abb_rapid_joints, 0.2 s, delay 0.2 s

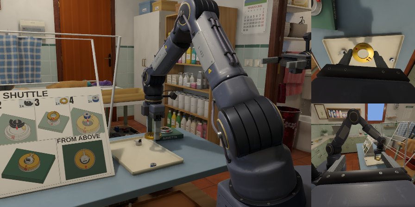R joints 25 16 17 103 57 90 57, 393 -108 353, -12 99 -7, 99 13 7, 110. L joints -13 42 -34 85 3 54 85, 521 310 73, -2 1 -100, -98 -17 1, 65. Torso joints 520. Base. Camera -419 523 385, 95 -23 -20, -23 -97 1
T_ROB_R: MoveAbsJ [25.4,16.4,16.9,103.2,57.0,90.1,56.7], vmax, fine, tool0;
T_ROB_R: g_MoveTo 110.0;
T_ROB_L: MoveAbsJ [-12.5,42.0,-34.5,85.3,2.8,53.9,84.8], vmax, fine, tool0;
T_ROB_L: g_MoveTo 65.0;
Set_torso [519.9];
Set_base [0.0,0.0,0.0];

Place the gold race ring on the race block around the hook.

T_ROB_L: MoveAbsJ [-10.3,43.5,-29.3,80.1,-0.2,56.7,70.9], vmax, fine, tool0;
T_ROB_L: g_MoveTo 55.4;
Set_base [-0.1,0.0,0.0];
